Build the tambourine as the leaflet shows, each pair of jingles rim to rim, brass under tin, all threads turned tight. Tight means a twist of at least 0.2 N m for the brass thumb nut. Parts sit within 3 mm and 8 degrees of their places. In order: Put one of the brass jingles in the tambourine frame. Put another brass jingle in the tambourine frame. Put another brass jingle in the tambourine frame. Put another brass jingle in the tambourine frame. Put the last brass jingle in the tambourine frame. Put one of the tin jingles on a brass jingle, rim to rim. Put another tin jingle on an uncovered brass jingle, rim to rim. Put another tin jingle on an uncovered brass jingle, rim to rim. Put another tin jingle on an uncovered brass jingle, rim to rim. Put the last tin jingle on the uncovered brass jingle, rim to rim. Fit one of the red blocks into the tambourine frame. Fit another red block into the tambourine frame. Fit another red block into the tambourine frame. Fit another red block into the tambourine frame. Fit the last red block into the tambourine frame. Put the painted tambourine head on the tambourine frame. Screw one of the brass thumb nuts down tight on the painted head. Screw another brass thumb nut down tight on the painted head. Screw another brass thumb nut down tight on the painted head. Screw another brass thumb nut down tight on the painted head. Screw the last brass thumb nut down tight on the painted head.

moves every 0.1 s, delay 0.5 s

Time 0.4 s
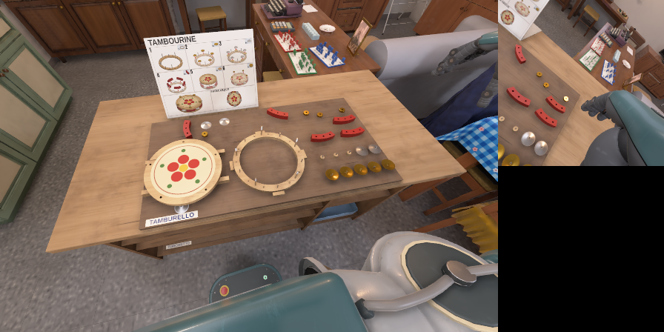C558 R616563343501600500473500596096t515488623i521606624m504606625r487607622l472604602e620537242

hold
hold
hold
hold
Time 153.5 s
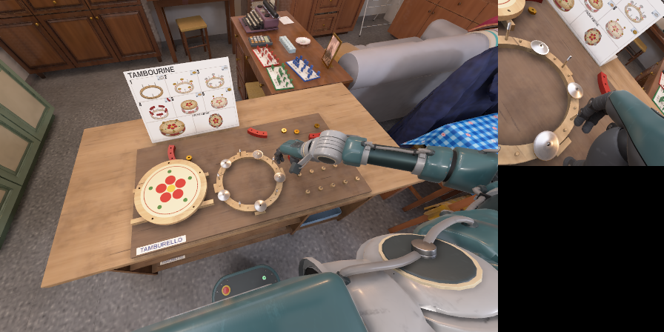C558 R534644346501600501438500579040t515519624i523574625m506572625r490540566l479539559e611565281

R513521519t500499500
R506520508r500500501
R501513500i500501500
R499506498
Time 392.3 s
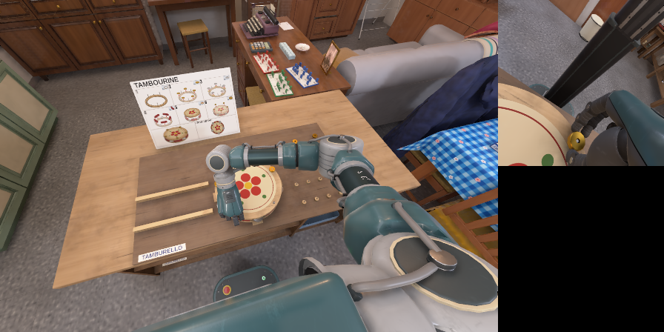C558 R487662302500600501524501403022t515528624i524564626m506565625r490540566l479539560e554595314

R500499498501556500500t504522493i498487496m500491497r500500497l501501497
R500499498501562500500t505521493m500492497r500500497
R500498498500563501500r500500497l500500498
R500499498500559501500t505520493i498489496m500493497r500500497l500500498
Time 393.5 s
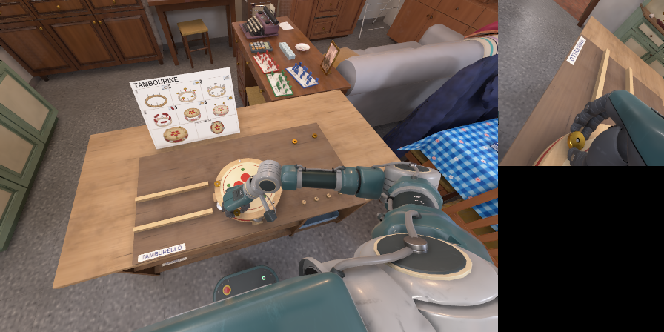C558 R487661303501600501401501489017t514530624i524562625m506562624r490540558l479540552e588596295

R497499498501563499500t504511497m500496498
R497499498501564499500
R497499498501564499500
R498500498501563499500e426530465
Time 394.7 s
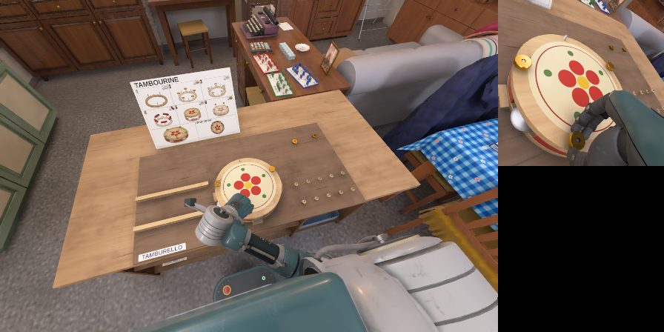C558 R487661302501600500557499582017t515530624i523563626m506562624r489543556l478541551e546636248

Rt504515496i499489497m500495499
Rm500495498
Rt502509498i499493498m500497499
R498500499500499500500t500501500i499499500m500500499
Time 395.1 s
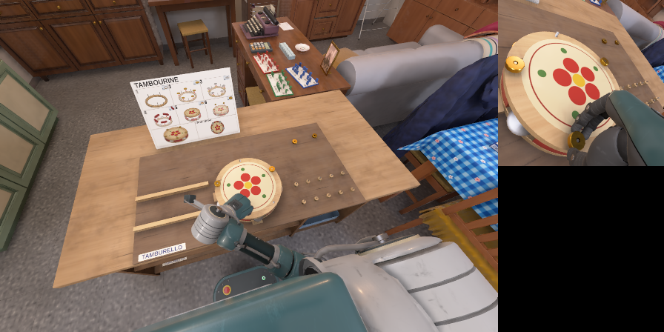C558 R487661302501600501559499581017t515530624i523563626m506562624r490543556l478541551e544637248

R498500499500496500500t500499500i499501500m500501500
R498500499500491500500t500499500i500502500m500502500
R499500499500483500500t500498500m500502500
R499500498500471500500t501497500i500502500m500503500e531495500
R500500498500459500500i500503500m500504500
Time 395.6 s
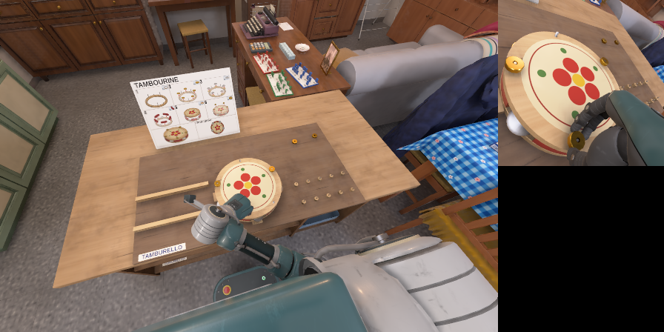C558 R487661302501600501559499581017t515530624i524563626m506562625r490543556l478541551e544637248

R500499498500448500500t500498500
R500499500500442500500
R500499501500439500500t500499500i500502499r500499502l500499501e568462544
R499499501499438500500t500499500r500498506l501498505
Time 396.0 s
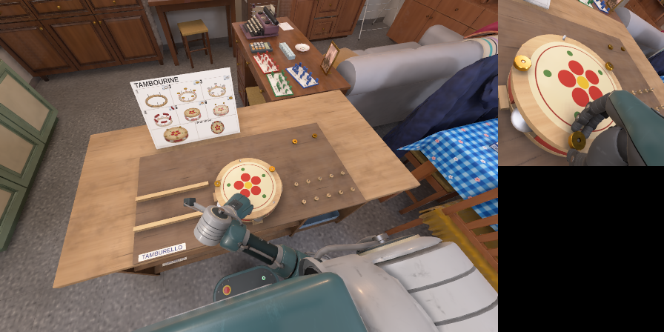C558 R487661302501600501549499587022t514528624i524565626m506565625r490543556l478541551e548636249

R499498500499438500500r500499504l500499504
R499498500499439501500t500499500m501501500r500499503
R499498500499443501500r501498504l500500502
R499499500499446501500i500499500
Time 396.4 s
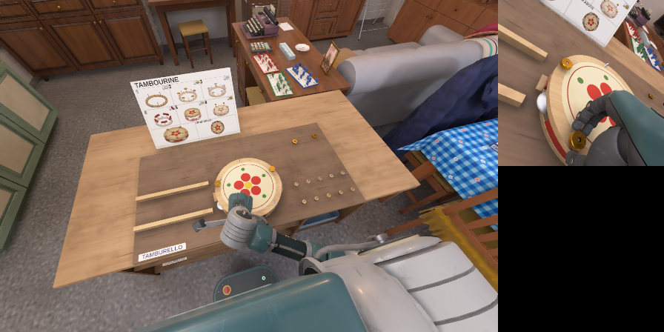C558 R487661302501600501485499599028t515526624i524568626m506568625r489543556l478541551e569630256

R499499499499448501500
R500499499499448501500r500500502l501500502
R500499500499447500500r499501502l501499503
R500500500499444500500l500500502
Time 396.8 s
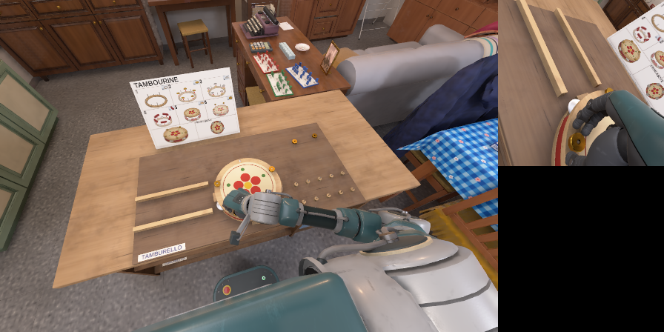C558 R486661302502600502416501554029t515525624i524570625m506569625r490541561l478540555e588612276

R499500499499441500500l500500501
R499500499498439500500
R499500499499438499500
R499500500499438499500
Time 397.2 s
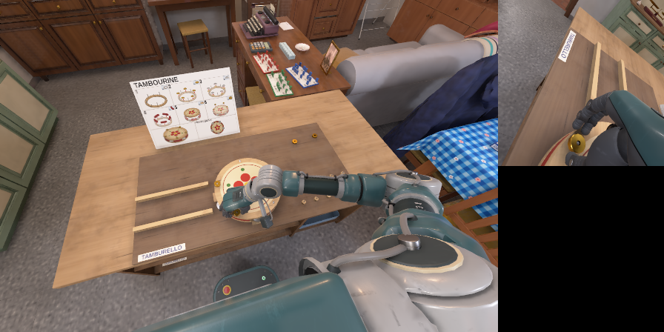C558 R486661302501600502401501484030t515524624i524569625m507569625r491539565l478540557e588598293

R499500499500444499500
R499499499500455499500e460491519
R500500499500470499500
hold
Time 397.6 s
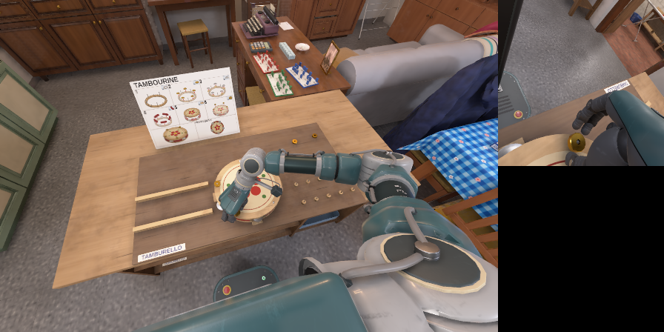C558 R487661302500600502442501419030t515524624i524569625m507569625r490540566l478539559e575596305

R500500499500496499500
hold
hold
Rt500502500i500498500m500498500
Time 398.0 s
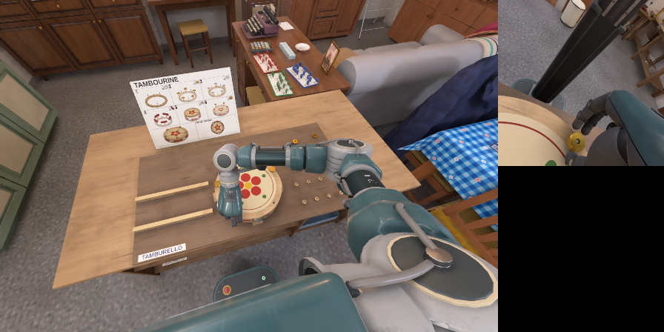C558 R487662302499600501513501401030t515524624i524569625m507569625r490540566l478539560e558596313

R499500499500501500500t500504500i500496500m500496500
Rt500504500
R499500499500502500500t500504500i500496500m500496500
R499499499500505499500t500504500i500496500m500496500
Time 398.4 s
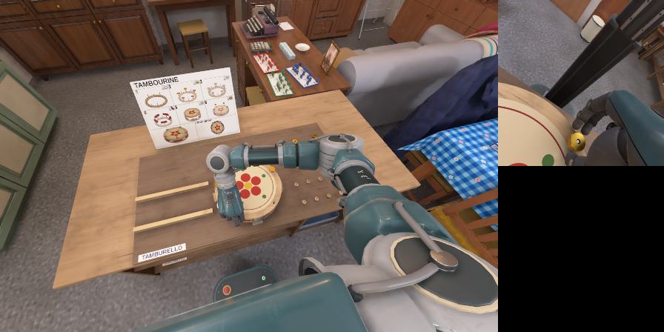C558 R487662302500600501525501403030t515524624i524569625m507569625r490540566l478539560e554594315

R500499499500510499500t500503499i500499500m500499500
R500499499500520500500t502516495i499494498m499495498r500500498l501500498
R500499499500532500500t504528489i498488496m499489495r500500497e528500491
R500499498501546500500t504529488i498487495m499488494l501500497
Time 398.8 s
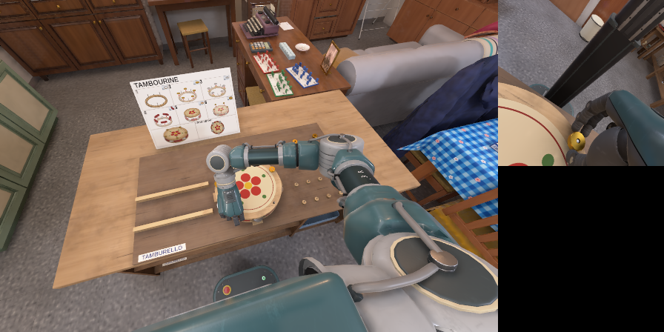C558 R487662302500600501524501403023t515528624i524565625m507566625r490540566l478539560e554594315

R500499498501557500500i498485495m499488495r500500497
R500498497501562500500t505526490i497486495m500489496r500500497l501500498
R500498498500563501500t505525491i497487496m500490496r500500497l500500498
R500498498500560501500t506523492i498488496m500491496r500500497l500500498
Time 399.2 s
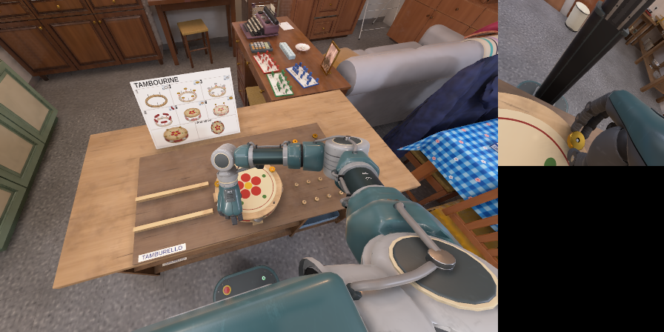C558 R487662302501600501505501400017t514530624i524563625m506562624r490540565l479539558e557595313

R500498498501556501500t505520493i499490497m500493497l500500498e535504467
R500499498501552500500t505517495i499491498m500494498r500501497l500501498
R500499498501551500500t504515496i498492498l500501498e520518463
R500500498501552500500t504513496m500495498
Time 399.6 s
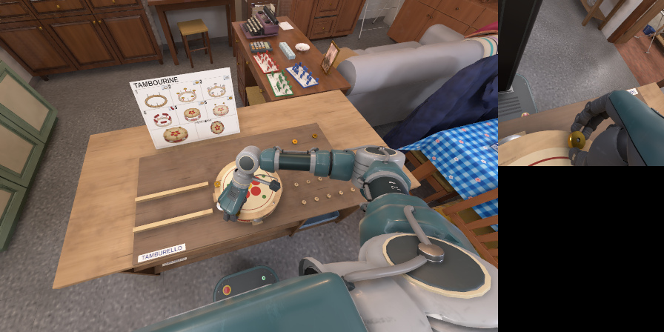C558 R487662302501600501427502432016t513531624i523563625m506562624r490540561l479539555e578595303

R500500497501554500500t504511497i498493498r500501499l500501499
R499500497501556500500t503509498i499494498m500496499l500501499
R498500497501559500500t503510497i499493497r500501499l500501499
R498499497501562500500t503511497r500501499
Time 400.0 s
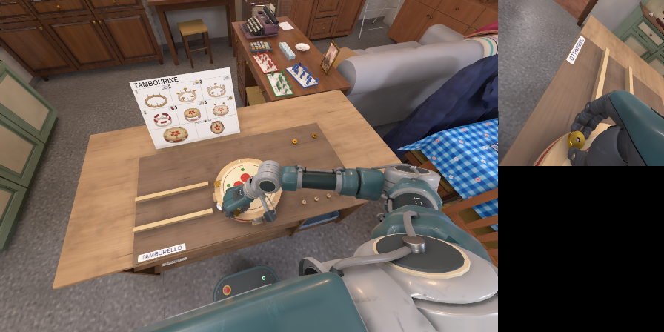C558 R487662303501600501400501490016t514531624i524563625m506562625r490540558l478540553e588597294

R497499498501564499500m500495498r500501499
R497499498501564499500t504515496i498491498m499494498r500502499
R497499498501564499500t504516495m499493497e427537458
R498500499501563499500i499490497
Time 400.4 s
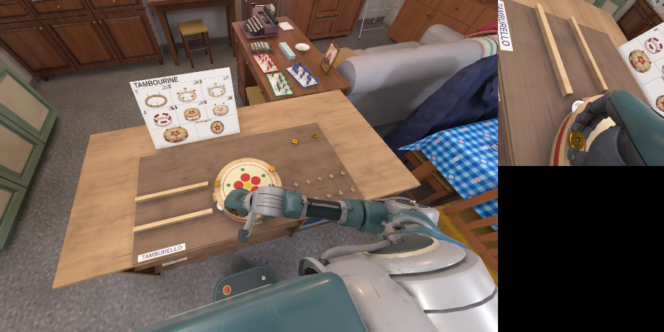C558 R487661302501600500420501560017t514531624i524564625m506563625r490541557l478541551e589609278

R498500499501553499500t504515495i499490497m500494497
R498500499501540499500i499491497m500495498
R498500499500523499500t504514496
R499500499500510499500
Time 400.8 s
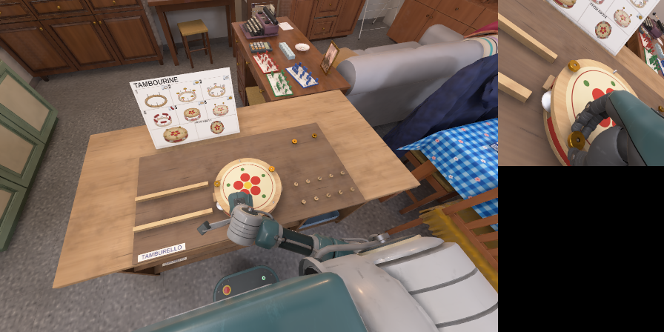C558 R487661302500600500493500600017t514531624i523563625m506562625r490543556l478542551e570629257

hold
hold
R498500500500499500500t503512497i498493498m500496499e502499505
R498500500500497500500t501504499i499497499m500498499
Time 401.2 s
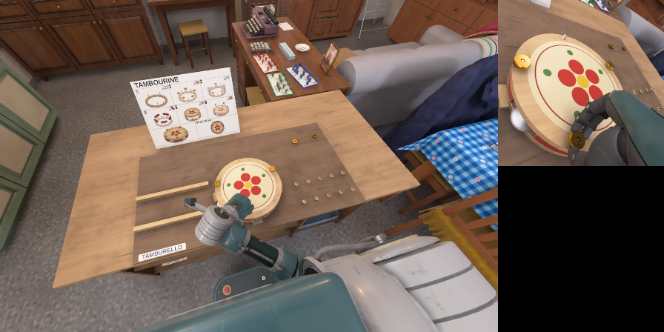C558 R487661302500600500558499582017t514531624i524563625m506562625r490544556l478542551e544637245

R498500500500493500500t500499500i501500500m500501500
R499500499500486500500t500499500i501501500
R499499499500475500500t500498500i500502500m500502500
R499499499500463500500t500498500i500502500m500502500
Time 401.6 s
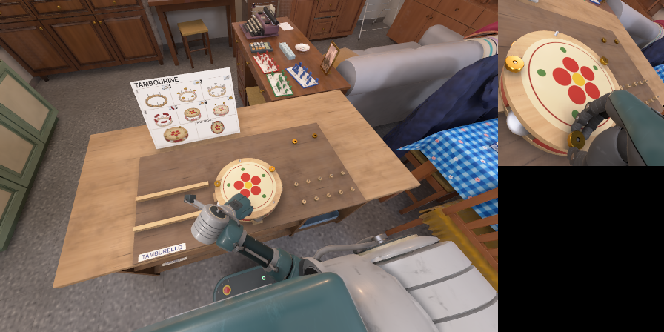C558 R487661302501600500559499581017t515531624i524563625m506562625r490544555l478542551e543637245

R500499499500451500500t500496500i500504500m500504500e560483525
R500499499500443500500i500503500
R500499499500439500500r500499501l500500501e570463543
R499499500499438501500r500498504l500498504
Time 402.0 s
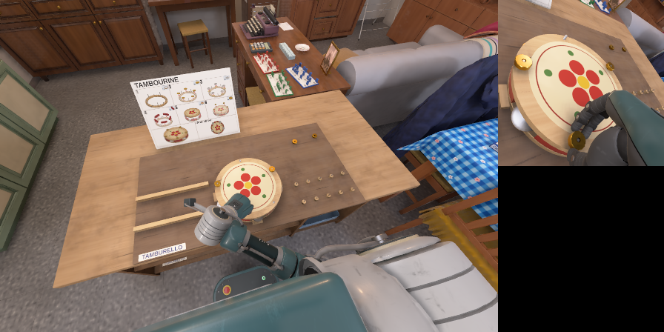C558 R487662302501600500548499588020t514529624i524565625m506564625r490544555l478542551e547636247

R499498501499438501500t501499500m501501500l500499503
R499498501499438501500r500498506l501499505
R499498500499441501500r500499506l501499504
R499499500499444501500r500499505l501499504
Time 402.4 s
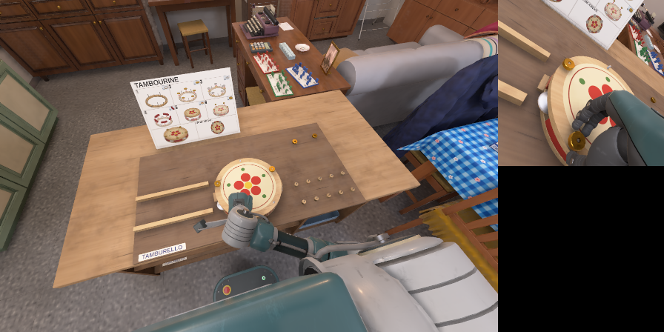C558 R487661303502600501481499598028t514526624i524569625m506568625r490544555l478542551e567630256

R499499499499447501500r500500502
R499499499499448501500r500500502
R499499499499448500500l500500501
R499499500499446500500
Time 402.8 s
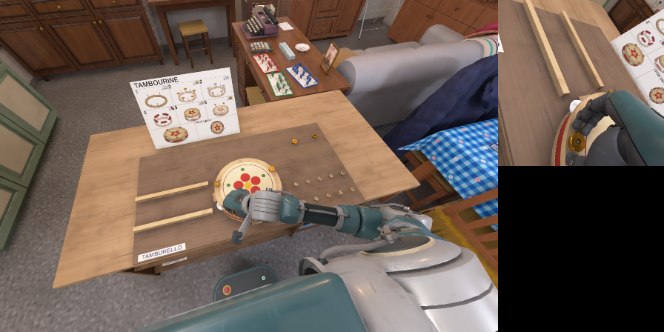C558 R486661302502600502413501550029t515525624i524569625m506569625r490541562l478540556e587613275

R499500499498443500500
R499500499498440500500
R499500499499438500500
R499500500499438500500
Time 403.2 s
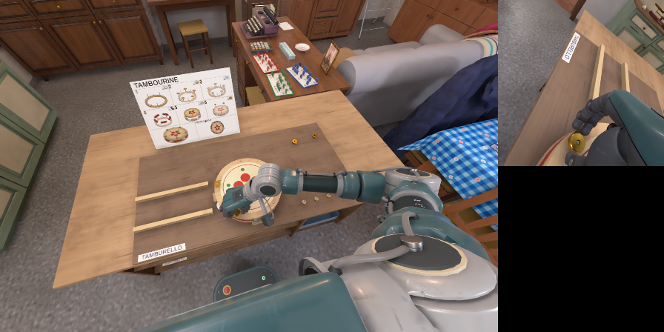C558 R486661302501600502402501480029t515525624i524569625m507569625r490540566l479539559e588598293

R499500499499440499500
R499500499499450499500
R499500499500463499500
R500500499500480499500e482495508
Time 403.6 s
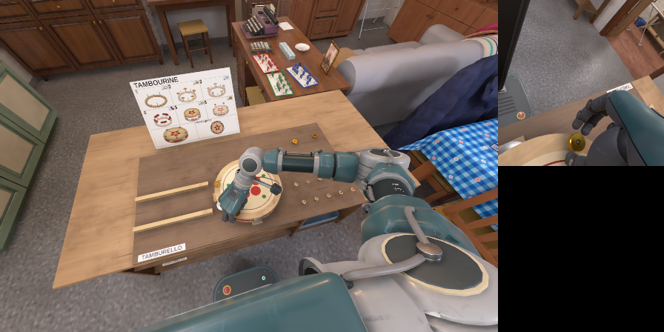C558 R487662302500600501445501417029t515525624i524569625m507569625r490540566l479539560e576596305

hold
hold
hold
hold
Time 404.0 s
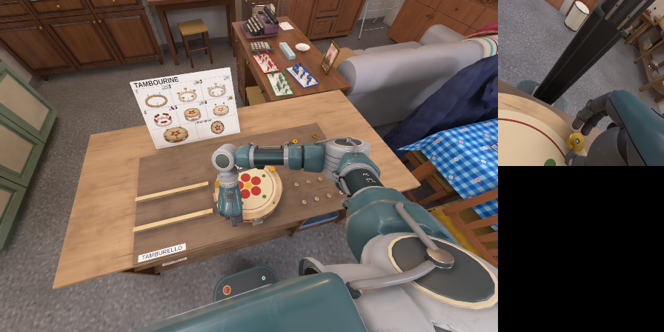C558 R487662302500600501516501401029t515525624i524569625m507569625r490540566l479539560e558596313

Ri500499500
Rt500504500i500495500m500496500
R499500499501501500500
Rt500504500i500495500m500496500
R499500499500502500500t500504500i500497500m500496500
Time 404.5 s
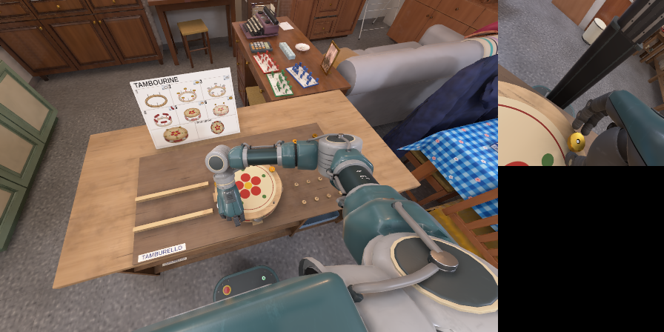C558 R487662302500600501527500404029t515525624i524569625m507569625r490540566l479539560e553594315

R500500499500505500500t499500500i499499500m500501500
R500500499500510500500t501513496i498493498m499495498r500500498l500500499
R500500499500520500500t503525491i498487495m499490495r500500497l501500497
R499499499500531500500t504527490i498486495m499488495
R500499498500542500500t504524491m500491496r500500497l501501497
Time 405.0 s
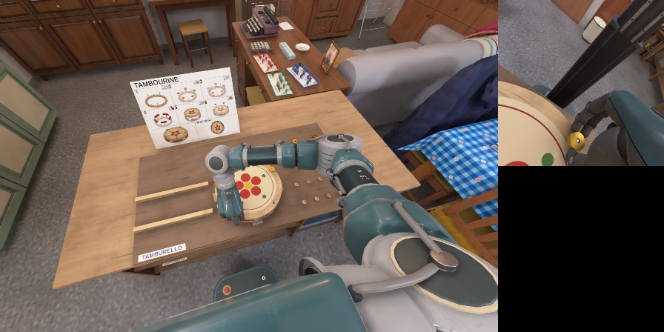C558 R487662302500600501526501404021t515528624i524564626m507565625r490540566l479539560e553594315

R500499498501550500500t504523492m500491497r500500497
R500499498501553500500t504522492i498488496m500492497l500500498
R499499498501554501500t505521493m500492497r500500497l500500498
R499499498500554501500t505519494i498490497m500493498l500500498e541496475
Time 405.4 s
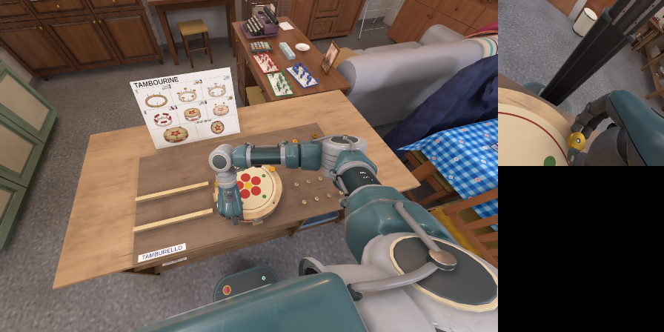C558 R487662302501600501513501401017t514530624i524563625m506562624r490540565l478539558e557595314

R499499499500553501500t505518494m500494498r500501497l500501498
R499499498500551500500t504517495i499491497l500501498
R499499498501550500500t503514496m500495498r499501498l500501498
R499500498501543500500i499491497
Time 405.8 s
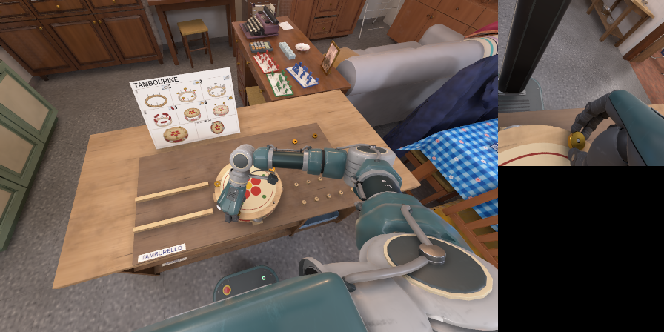C558 R487662302501600501451502413016t513531624i524562625m506562624r491540561l479540555e572596306

R499500497501533501500i498492498r499501499l500501499
R499500498501520500500t504514496
R499500498501509500500r500502499
Rl500500499
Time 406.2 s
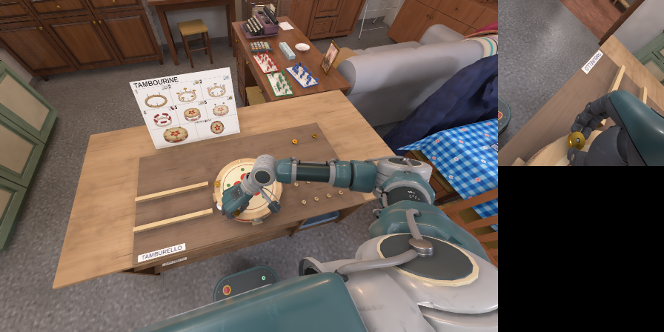C558 R487662302501600500403501476017t514530624i524563625m506562625r491541558l479541552e588596294

hold
hold
R499500498500502500500t506516495i499492497m499494497l501500500
R499500498500505500500t506523492i498488496m499491496
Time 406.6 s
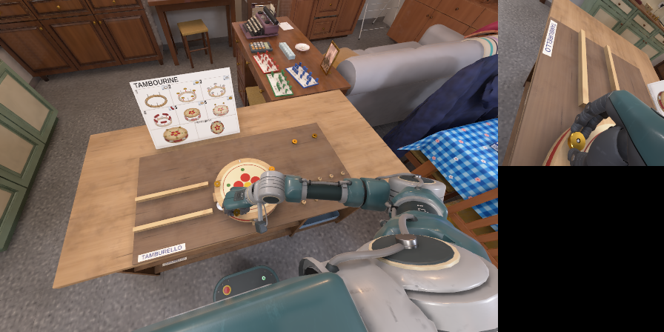C558 R487662303500600501401500514017t514530624i524562625m507562625r490542556l477542551e590600288

R499499498500510500500t506524492m499490496
R498499498500517499500t507525491i498487496m500489496
R498499498500525499500i498486495m500490496
R498499498501532500500
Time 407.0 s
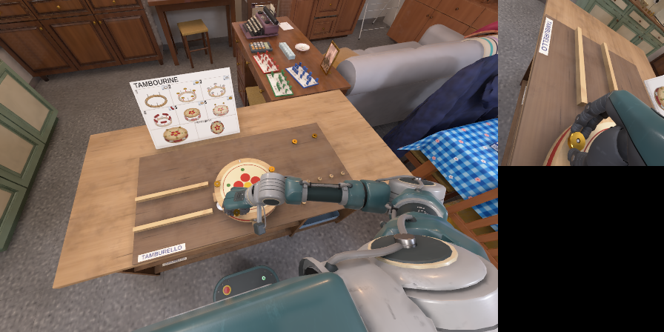C558 R487662302500600501401500516017t514530624i524562625m506562625r490543556l476542551e591600288

R498499498501535500500
R498499498501535500500
R498500498500529500500
R498500498500522500500
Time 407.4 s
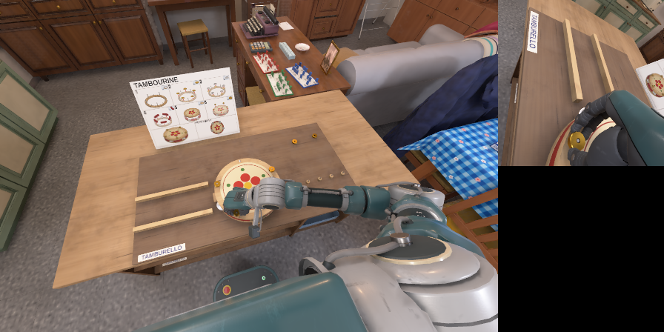C558 R487662302501600501405500533016t514530624i524562625m506561624r490543556l476542551e591603285

R498500498500512500500
hold
Rt509525491
hold
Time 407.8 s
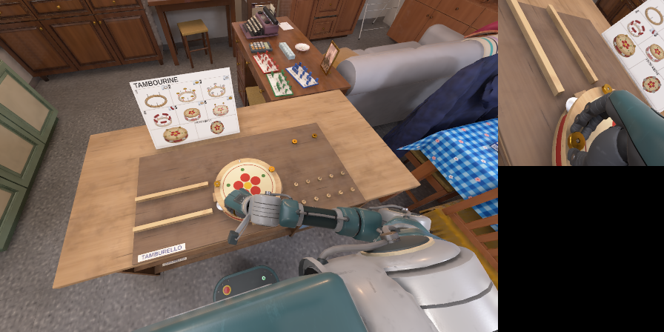C558 R487662302501600501430500571016t514530624i524562625m506561624r490543556l477542551e587613274

hold
R498499498500507500500t510525490m499489495
R498499498500514500500
R498499498501523500500
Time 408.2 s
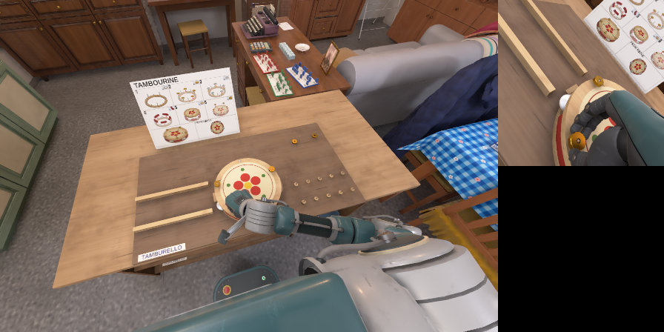C558 R487662303500600501441500580016t513530624i524561625m506562625r490543556l476542551e583618269

R498499499501529500500
R498499499500528500500
R498499499500522500500
R498500499500513499500t511525490l501500500
hold
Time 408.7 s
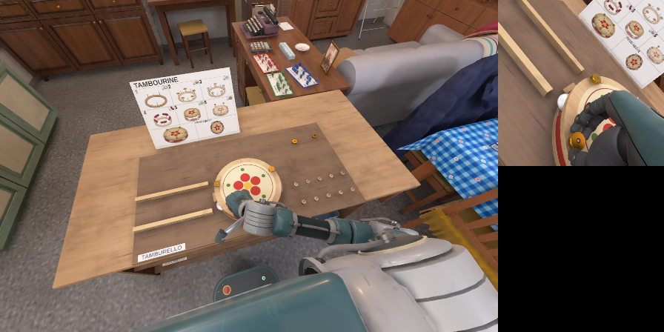C558 R487662302500600501448500585016t513530624i524561625m505561624r490543556l477542551e581620267

hold
hold
R499500499500506500500t506524492m500488495
R499499499500513500500t502523492
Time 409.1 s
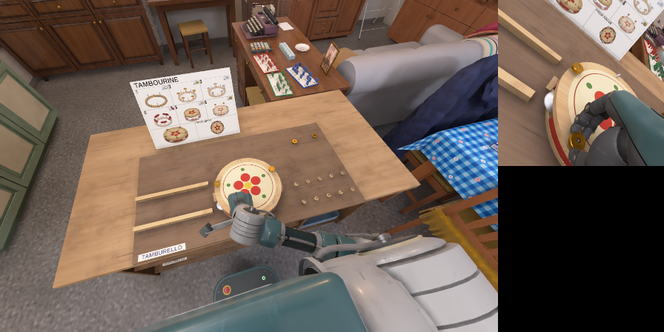C558 R487662303500600501479499598016t513530624i524561625m505562624r490543556l477542551e572628259

R499499499500523500500e475511488
R500500499501529500500
R500500499501528500500
R501500499500521499500t504523491i498490496m500486493
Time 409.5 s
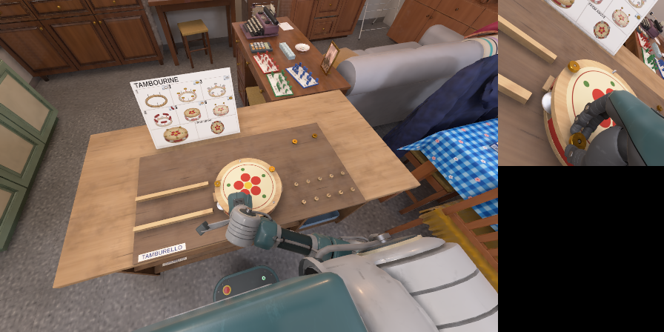C558 R487662303501600501484499599014t520532623i524560625m505562625r490543556l477542551e570629258

R501500499500512499500
hold
hold
hold
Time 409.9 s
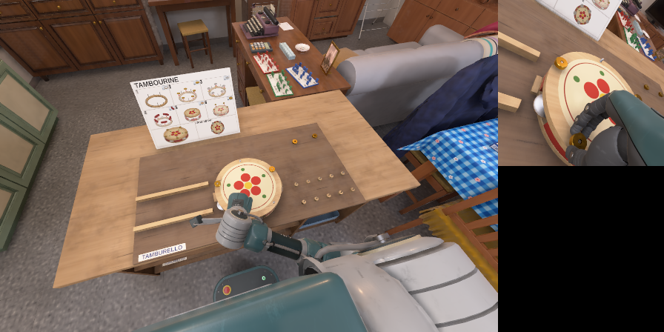C558 R486662302500600501510499599015t517532624i524559625m506563625r490543556l478542551e562633254

R500499499500506500500t507523491i497491497m498484493e491503492
R500500499500512500500e480505483
R500500499500517500500
R500500499500519499500
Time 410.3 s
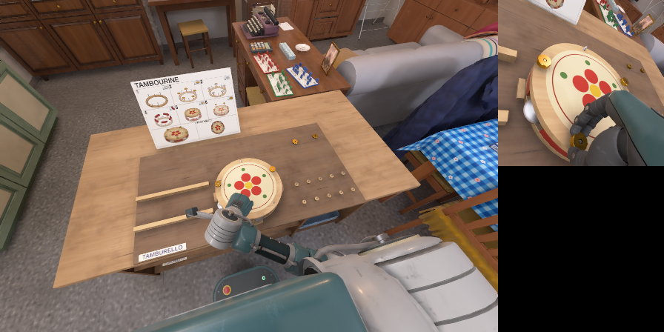C558 R487662303501600501530499596015t515532624i524559624m507565625r490543556l478542551e556635251

R500500499500517500500
R500500498500513500500t510524491i499492497m499482492
R501500497500507500500t504520493i499494498m499482492
Rt500518493m499480492
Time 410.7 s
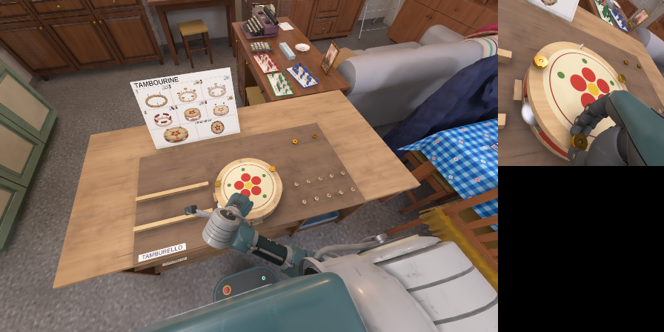C558 R487662303500600501536499593015t514531624i523558625m507565625r490543556l478542551e552636248

hold
hold
Rt500510497i499497499m498490496
Rt501500500i500501500m499500500l501500500
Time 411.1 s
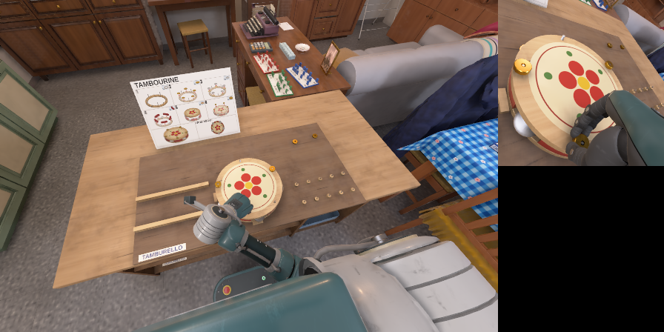C558 R487662303500600501556499583010t520536623i523556624m506565625r490543556l478542551e544637244

R500500497t500499500m500501500
Rt500499500i500501500m500501500
Rt500498500i500501500m500501500
R500499498t500497500i500502500m500502500
R500493498t498492500i500511500m500506499r500499504l502499503
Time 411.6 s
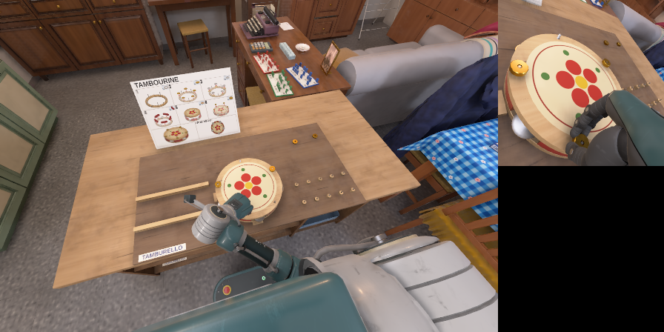C558 R487661303500600501558499582010t520535623i523556624m507565625r490543556l477542551e543637244

R502486501t497492501i500514500m499506499l502498505
R509482513500497500500t496493501i500513500m499503500l501499503
R519483528500494500500i500504500m500498500r500497504l501498503
R530489542500488499500t498498500i500499500m500497500r500498504l501498503
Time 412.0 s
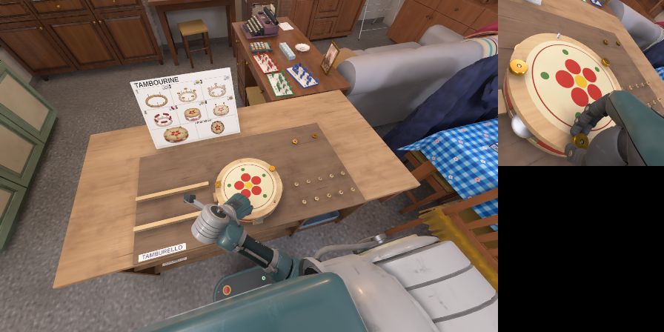C558 R487661303501600501558499581016t520533623i524559625m507568626r490543556l477542551e543637244

R537495550500483499500i500497500e544491529
R540498554501480500500r500500502l500500502e551486530
R540498554501480501500r500500502e552482527
R539498553500480500500r500500502e549478524
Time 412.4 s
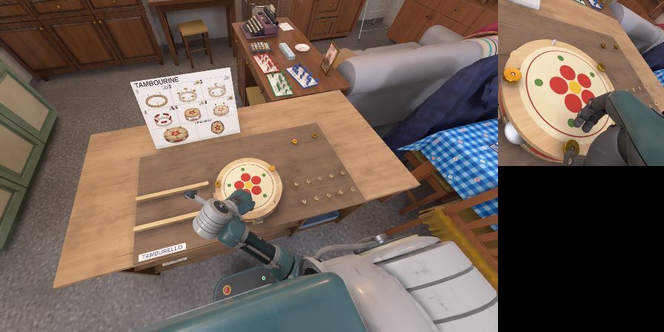C558 R490656306501600500556499583035t517524624i524574625m506574625r490542560l478540555e543637246

R539499553500479500500l500500501
R539499554501479500500
R540499554501480501500
R540499554501480501500
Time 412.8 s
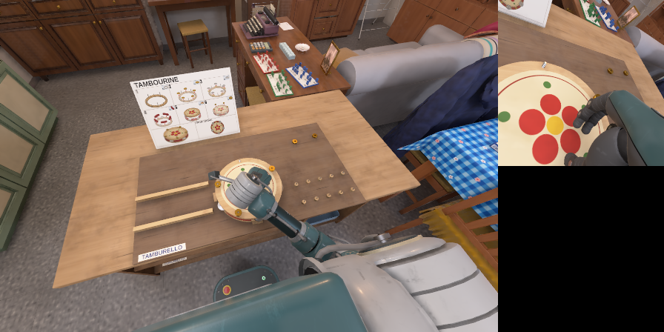C558 R504654326501600500536499593033t516523624i524571625m506571625r490540564l479538558e558633257

R540499554500480500500
R539500554500480500500
R539499554501480501500
R539500553501479501500
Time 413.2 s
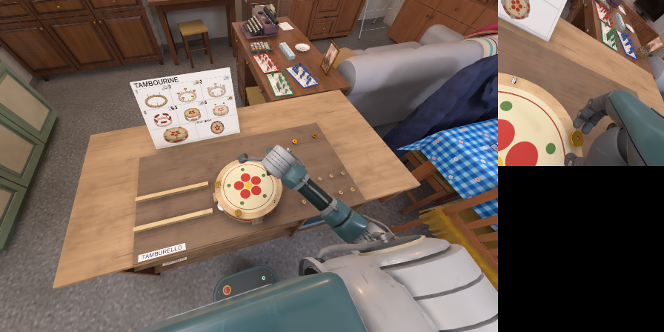C558 R519654348502600500508500600033t516523624i524571625m506571625r490540566l479539559e575624266

R539502552501480500500
R535510548501480500500
R529520540500481500500
R517525523501485500500
